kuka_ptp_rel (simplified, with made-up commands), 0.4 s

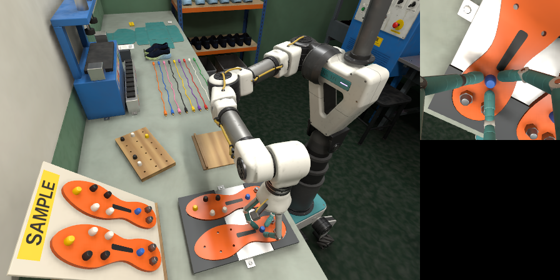R joints 91 -6 -83 71 -97 96 -3, 479 224 874, 0 0 -100, -18 -98 0, 22, tips 0 -16 198, 15 9 198, -16 8 198. Torso joints 276. Base. Camera 777 452 1529, -34 -66 -67, -90 44 2

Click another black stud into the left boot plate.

PTP_REL {A1 1.79, A2 0.35, A3 1.23, A4 0.13, A5 1.36, A6 1.55, A7 -0.16}
GRIP(27.4)
SET_thumb({thumb_x 0.0, thumb_y -2.1, thumb_z 1.2})
SET_index({index_x 1.1, index_y 0.1, index_z 0.9})
SET_middle({middle_x -1.5, middle_y 1.8, middle_z 1.1})
